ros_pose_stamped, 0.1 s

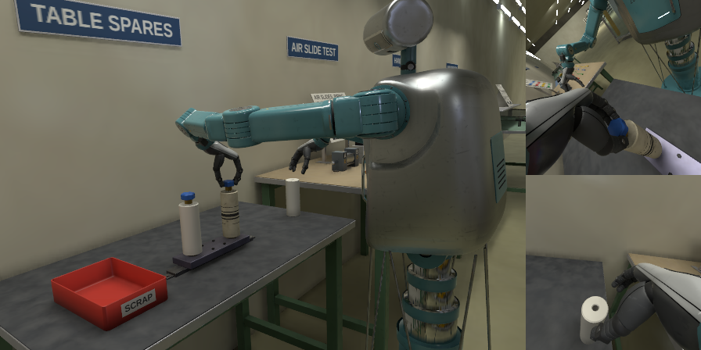R 587 -258 187, 22 39 -90, 87 -49 0, 80, tips 15 -1 124, 21 94 125, 4 94 125. L 576 164 219, 0 -1 -100, 35 94 -1, 31, tips 16 -23 124, 21 -69 125, 4 -69 124. Camera -267 1068 472, 60 -77 -19, -79 -61 -5
right_pose: {position: {x: 0.5870, y: -0.2581, z: 0.1872}, orientation: {x: -0.842, y: -0.490, z: -0.196, w: 0.115}}
right_gripper: {position: 0.0799}
right_thumb: {thumb_x: 0.0151, thumb_y: -0.0008, thumb_z: 0.1241}
right_index: {index_x: 0.0209, index_y: 0.0943, index_z: 0.1252}
right_middle: {middle_x: 0.0041, middle_y: 0.0940, middle_z: 0.1254}
left_pose: {position: {x: 0.5764, y: 0.1636, z: 0.2187}, orientation: {x: -0.178, y: -0.984, z: 0.004, w: 0.001}}
left_gripper: {position: 0.0307}
left_thumb: {thumb_x: 0.0159, thumb_y: -0.0231, thumb_z: 0.1241}
left_index: {index_x: 0.0213, index_y: -0.0685, index_z: 0.1249}
left_middle: {middle_x: 0.0041, middle_y: -0.0692, middle_z: 0.1243}

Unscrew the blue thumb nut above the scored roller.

right_pose: {position: {x: 0.5869, y: -0.2584, z: 0.1873}, orientation: {x: -0.842, y: -0.490, z: -0.196, w: 0.115}}
right_gripper: {position: 0.0798}
right_thumb: {thumb_x: 0.0150, thumb_y: -0.0005, thumb_z: 0.1249}
right_index: {index_x: 0.0212, index_y: 0.0943, index_z: 0.1255}
right_middle: {middle_x: 0.0042, middle_y: 0.0942, middle_z: 0.1254}
left_pose: {position: {x: 0.5774, y: 0.1628, z: 0.2197}, orientation: {x: -0.022, y: -1.000, z: -0.001, w: -0.003}}
left_gripper: {position: 0.0157}
left_thumb: {thumb_x: 0.0179, thumb_y: -0.0501, thumb_z: 0.1161}
left_index: {index_x: 0.0203, index_y: -0.0505, index_z: 0.1199}
left_middle: {middle_x: 0.0041, middle_y: -0.0612, middle_z: 0.1223}
